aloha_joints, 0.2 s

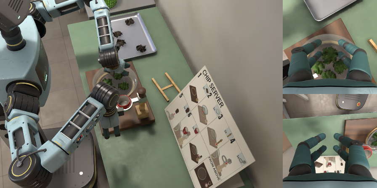R joints 142 77 -122 125 -70 99 130, 362 -300 200, 0 1 -100, -12 99 1, 18, tips 19 -17 131, 19 17 131, -19 17 131, -19 -17 131. L joints 106 13 -111 105 -90 96 68, 419 86 78, 16 45 -88, 94 -34 0, 40, tips 19 28 131, 19 -28 130, -19 -30 131, -19 30 131. Torso joints 668. Base. Camera 394 -864 1200, 8 58 -81, 99 -13 1
[1.853, 0.228, -1.942, 1.827, -1.564, 1.678, 1.189, 0.36, 0.019, 0.028, 0.131, 0.019, -0.028, 0.130, -0.019, -0.030, 0.131, -0.019, 0.030, 0.131, 2.475, 1.346, -2.132, 2.185, -1.230, 1.728, 2.265, 0.16, 0.019, -0.017, 0.131, 0.019, 0.017, 0.131, -0.019, 0.017, 0.131, -0.019, -0.017, 0.131, 0.668, 0.000, 0.000, 0.000]

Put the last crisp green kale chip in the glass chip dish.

[1.822, 0.219, -1.965, 1.822, -1.593, 1.649, 1.205, 0.35, 0.019, 0.028, 0.131, 0.019, -0.028, 0.131, -0.019, -0.029, 0.131, -0.019, 0.029, 0.131, 2.475, 1.350, -2.132, 2.187, -1.232, 1.728, 2.264, 0.16, 0.019, -0.018, 0.130, 0.019, 0.017, 0.131, -0.019, 0.017, 0.131, -0.019, -0.016, 0.131, 0.668, 0.000, 0.000, 0.000]
